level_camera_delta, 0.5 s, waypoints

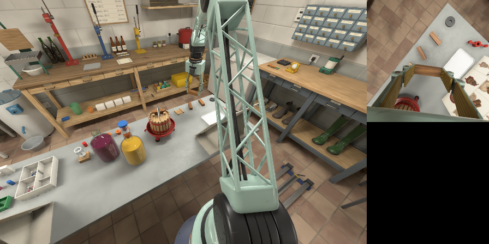R 84 589 972, 0 100 2, 89 1 -47, 87. Camera 1588, 0 70 72, 100 0 0

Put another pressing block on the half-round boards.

R374438361498456500485
